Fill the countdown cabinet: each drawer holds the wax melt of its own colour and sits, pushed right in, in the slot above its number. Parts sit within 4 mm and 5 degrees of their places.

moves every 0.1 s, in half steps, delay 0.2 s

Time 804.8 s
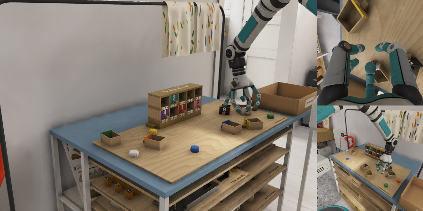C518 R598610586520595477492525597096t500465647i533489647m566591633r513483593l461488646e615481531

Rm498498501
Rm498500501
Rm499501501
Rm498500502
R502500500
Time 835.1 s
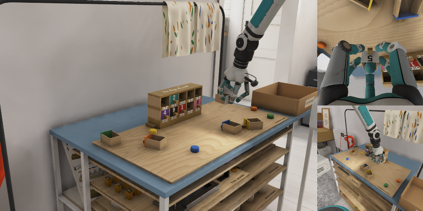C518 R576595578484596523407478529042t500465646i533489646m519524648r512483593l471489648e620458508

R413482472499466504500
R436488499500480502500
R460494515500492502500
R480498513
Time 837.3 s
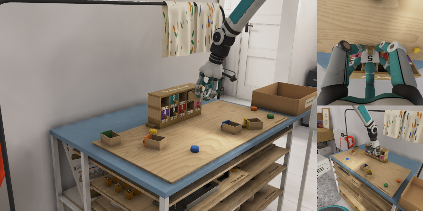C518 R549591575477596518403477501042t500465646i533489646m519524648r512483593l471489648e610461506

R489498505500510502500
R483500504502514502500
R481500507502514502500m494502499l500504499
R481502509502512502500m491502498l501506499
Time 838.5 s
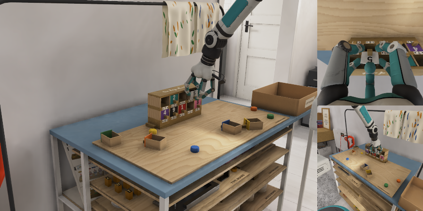C518 R541592581475594525405472513042t500465646i533489646m517526647r512483593l469491647e606464508

hold
Rm506508500l490497500
R502498500500502500500m505507499
Rm505507498l491497499
Rm505506500l495498500
Rm503502501l500499500
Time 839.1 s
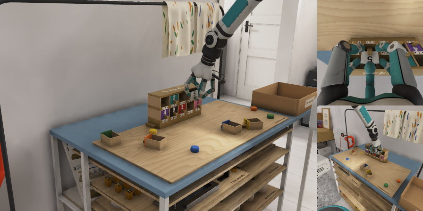C518 R541592581475594526405472513045t500465646i533489646m520530646r512483593l463489647e606464508

hold
Rm500499501l502500500
hold
Rm500499500
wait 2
R512500489496506497500
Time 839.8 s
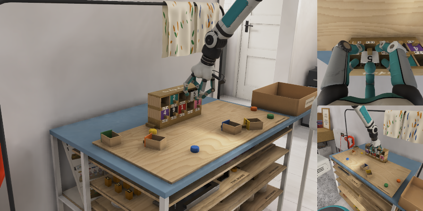C518 R541592581476594526405472513049t500465646i533489646m524534647r512483593l461488647e605464508

R523502481493512495500
R534506474487520494500
R542510475483526492500
R546512490481530491500
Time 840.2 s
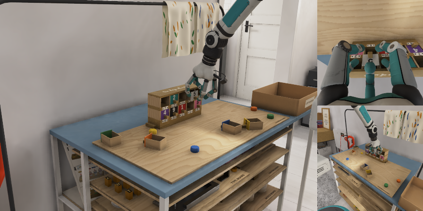C518 R545593577481596522406476523049t500465646i533489646m524533647r512483593l461488647e606463507

R546514502481528493500
R537512507482522496500
R525508507488516496500
R509504505494508497500
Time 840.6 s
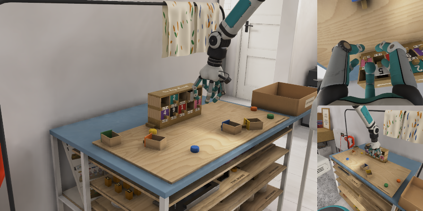C518 R554596576489598513411484543049t500465646i533489646m524533647r512483593l461488647e607464509

R499500506
R495498507
R495498507
R493498507
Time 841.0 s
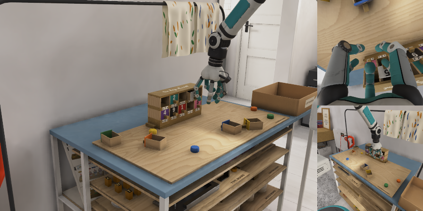C518 R555597577491599510413487548049t500465646i533489646m524533647r512483593l461488647e607466512

R493498509
R491498509
R491498509
R493498509
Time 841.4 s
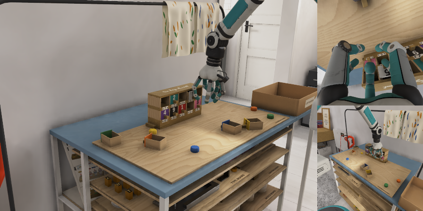C518 R553597580491599510413487548049t500465646i533489646m524533647r512483593l461488647e606467513

R493498509
R493498507
R495498505
hold
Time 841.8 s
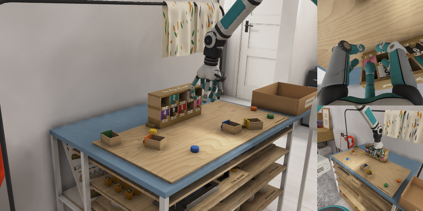C518 R551597582491599510413487548049t500465646i533489646m524533646r512483593l461488647e605469514

Rm500503501
Rm499506501
Rm499508502
R502500498m499510502
R515498490500502500500m499511502
R532496484500508500500m500511501
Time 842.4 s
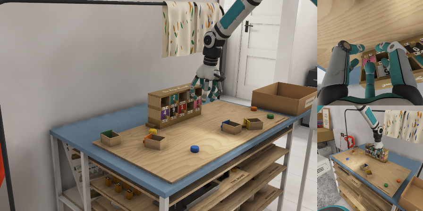C518 R551597582491599510413487547048t500465646i533489646m524531646r512483593l461488647e605469514

R557498498498522500500m501504500
R578504521496538497500m501495499
R591510545494550497500m501492499
R597514558494558497500m500493499
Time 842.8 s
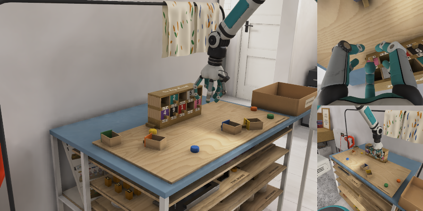C518 R560597581492599510419488557053t500465646i533489646m524541648r512483593l461488647e610466514

R603516562495562495500
R605516563494564497500
R603514562494564497500
R603516562494564499500
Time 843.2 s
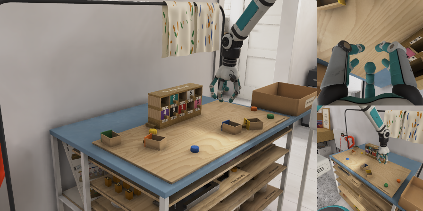C518 R578600592497600508446492584049t500465646i533489646m524534647r512483593l461488647e615469520

R603516562494562499500
R599514560496560499500
R586512552496552499500
R573510542498544502500
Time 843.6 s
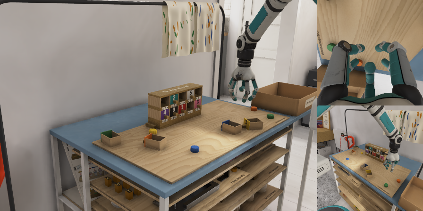C518 R600604606501600503491497600049t500465646i533489646m524533647r512483593l461488647e624476530

R555506530498532502500
R536502519500522500500
R515500508
R504500501500502500500
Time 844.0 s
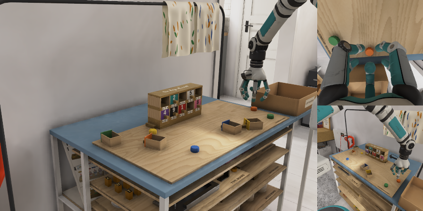C518 R616606616500600499525501597049t500465646i533489646m524533647r512483593l461488647e631482536

R500498498
hold
hold
hold
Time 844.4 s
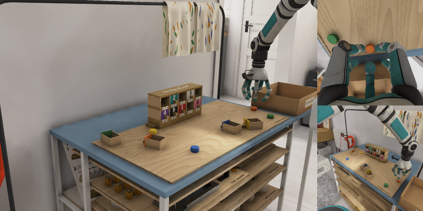C518 R619607618500600499529501596049t500465646i533489646m524533647r512483593l461488647e632483537

R499496496
hold
hold
hold
R501514496
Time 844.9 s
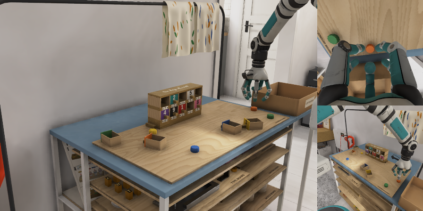C518 R618606618500600500529500596049t500465646i533489646m524533647r512483593l461488647e632483537

R501530496
R498540498
R498542498
R501540496
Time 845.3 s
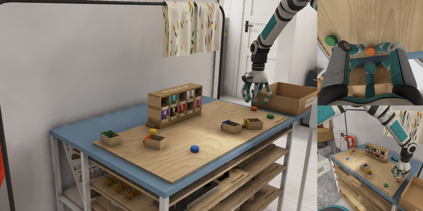C518 R618611617500600499529501596049t500465646i533489646m524533647r512483593l461488647e632485538

R500528498
R500514498
hold
hold
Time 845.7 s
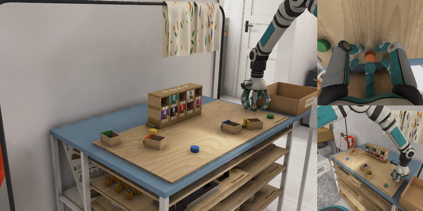C518 R618619617500600499529501596049t500465646i533489646m524533647r512483593l461488647e631490541

hold
Rt500514500i493503501m496494502l507502502
hold
Rt500511500i493503501m496494502l507502502
Ri491503499m495492500l509503500
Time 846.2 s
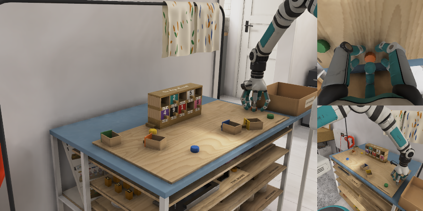C518 R618619617500600499529501596039t500475647i529491647m522530649r512483593l465489648e631490541

Rm494491499l510503499
Rm493491498l511503498
Rm493491498l510503498
hold
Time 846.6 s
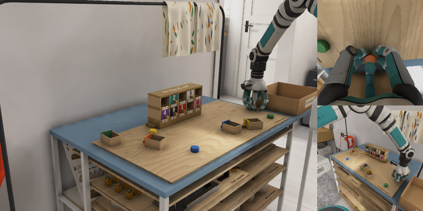C518 R618619617500600499529500596030t500479647i521494647m516522648r512483593l474492648e631490541

Rm497495499l505502499
Rm495493497l507503498
Rm493491495l510504496
Rt500501500m491490493l512506495
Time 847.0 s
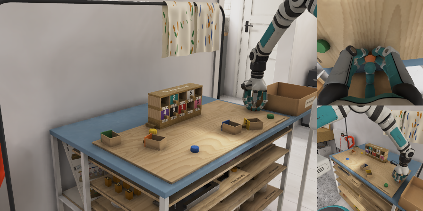C518 R618619617500600499529500596026t500479647i520494647m513517648r512483593l480493648e631490541

R500494498t500503499i499500500m490489492l514507493
R500476498t500504499i498501500m488489492l515507492
R499454496500502500500t500505498i497501500m487489491l515508492
R482440481500506500500
